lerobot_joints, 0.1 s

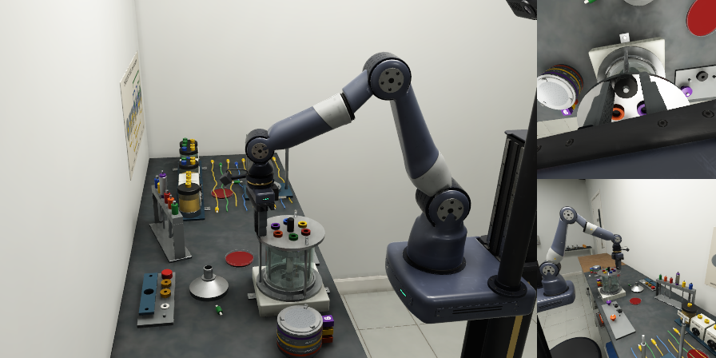R joints 6 33 81 0 65 166, 525 -49 1066, 0 0 -100, 13 -99 0, 35. Torso joints 582. Base. Camera 673 1135 1713, -13 -91 -39, -99 14 0
{"j1.pos": 6.1, "j2.pos": 33.4, "j3.pos": 81.5, "j4.pos": 0.0, "j5.pos": 65.2, "j6.pos": 166.4, "grip.pos": 32, "t1.pos": 582.1, "forward.pos": 0.0, "left.pos": 0.0, "turn_left.pos": 0.0}

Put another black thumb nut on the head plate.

{"j1.pos": 6.1, "j2.pos": 33.0, "j3.pos": 81.2, "j4.pos": 0.0, "j5.pos": 65.9, "j6.pos": 166.4, "grip.pos": 32, "t1.pos": 582.2, "forward.pos": 0.1, "left.pos": 0.1, "turn_left.pos": 0.0}
